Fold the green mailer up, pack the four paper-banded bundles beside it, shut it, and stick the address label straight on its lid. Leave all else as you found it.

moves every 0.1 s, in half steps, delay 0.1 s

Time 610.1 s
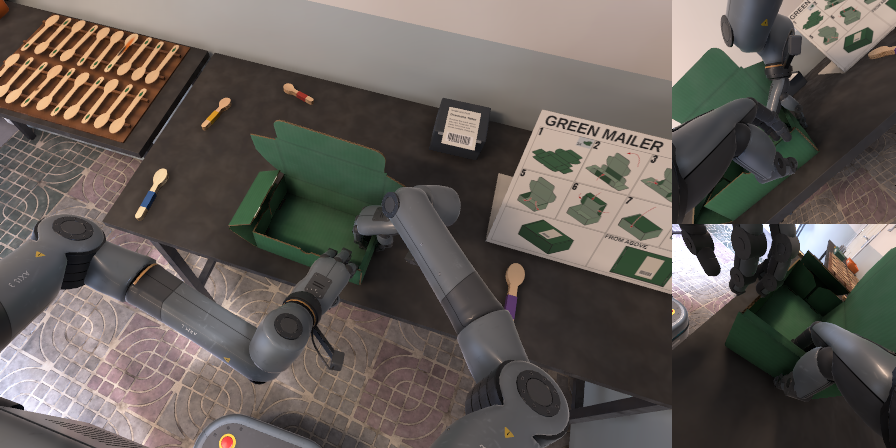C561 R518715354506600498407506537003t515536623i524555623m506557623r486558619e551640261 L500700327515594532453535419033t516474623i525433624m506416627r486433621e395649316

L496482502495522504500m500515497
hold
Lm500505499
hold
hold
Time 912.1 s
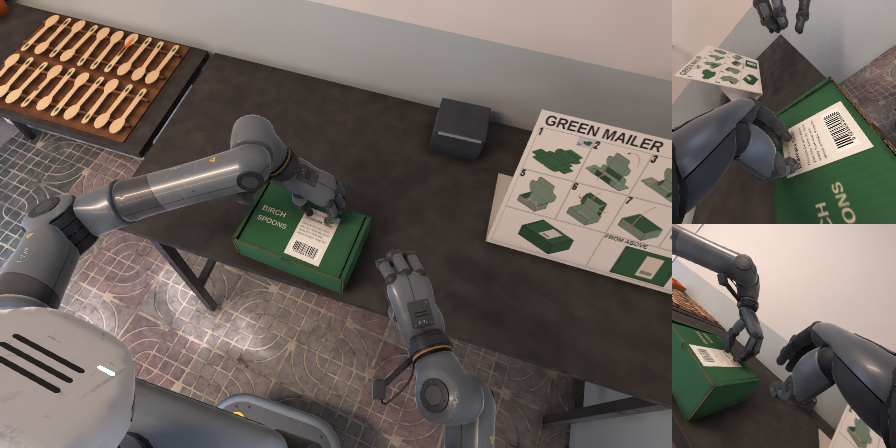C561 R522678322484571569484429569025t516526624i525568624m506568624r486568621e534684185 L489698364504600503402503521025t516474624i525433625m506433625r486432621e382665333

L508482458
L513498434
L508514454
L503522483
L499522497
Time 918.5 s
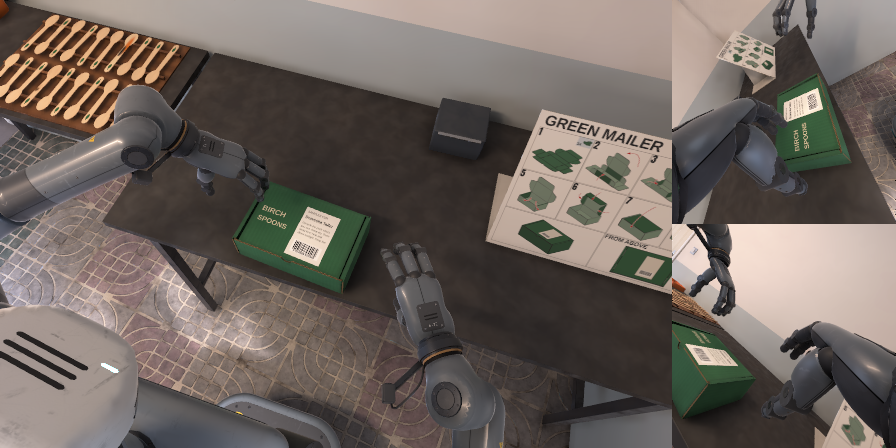C561 R526675320484571569484430569079t516499624i528595625m506594625r483594621e533684184 L448679366502600501400502500085t517504623i528403624m506402624r483403621e349654320

R510496487 L414476533497480501500t500502500e482476487
R510498487 L420478530497482501500
L449486517499490502500
hold
hold
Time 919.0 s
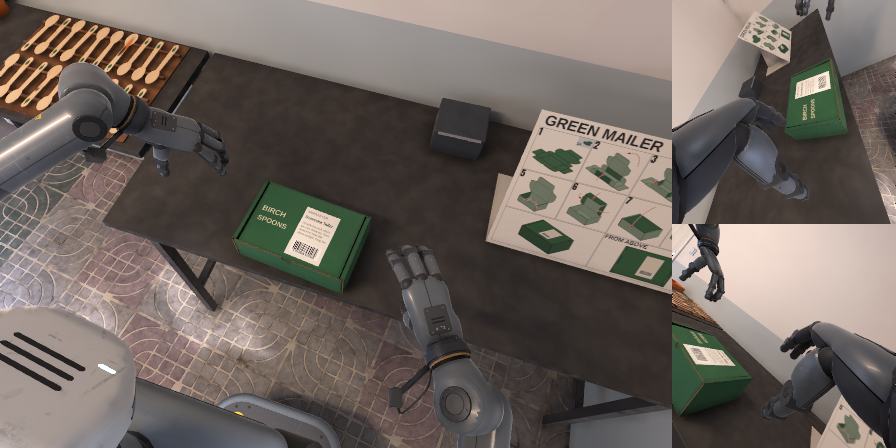C561 R528674318484571569484430569080t516498624i528595625m506595624r483595621e532683183 L430674374500600500401500486090t517507623i528400625m506400624r483400621e340645311

hold
hold
hold
R500502493
R501502491 L496502495
R501502491
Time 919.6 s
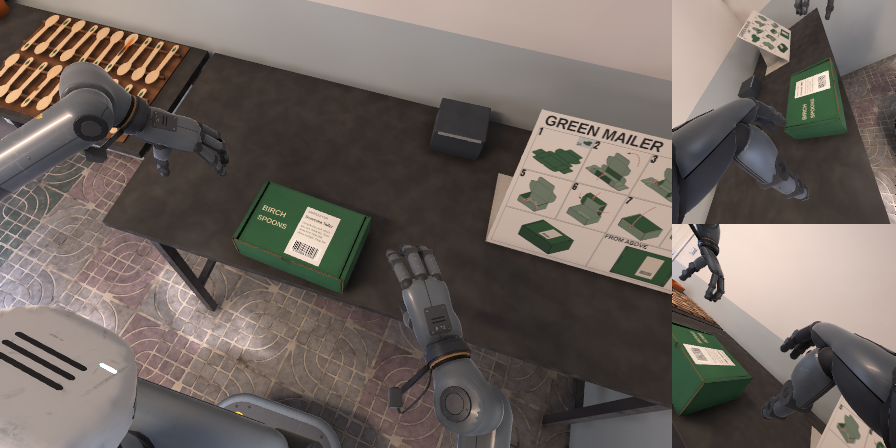C561 R528674319484571569484430569080t516498624i528595625m506595624r483595621e532683183 L430674374500600500401500486090t517507623i528400625m506400624r483400621e340645311

hold
hold
hold
hold
hold
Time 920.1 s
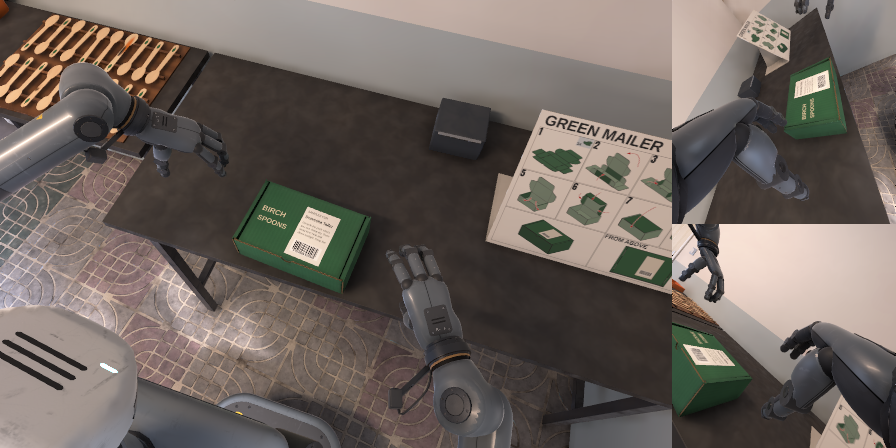C561 R528674318484571569484430569080t516498624i528595625m506595624r483595621e532683182 L430674374500600500401500486090t517507623i528400625m506400624r483400621e340645311

hold
hold
hold
hold
hold
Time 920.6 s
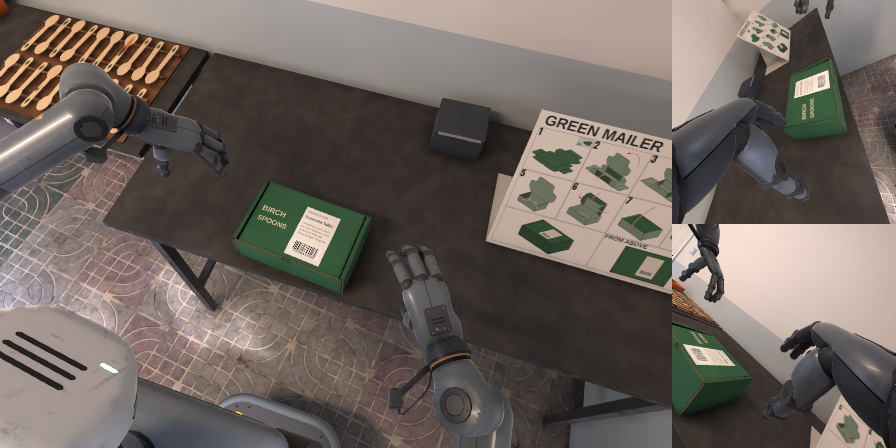C561 R528674318484571569484430569080t516498624i528595625m506595624r483595621e532683182 L430674374500600500401500486090t517507623i528400625m506400624r483400621e340645311

done
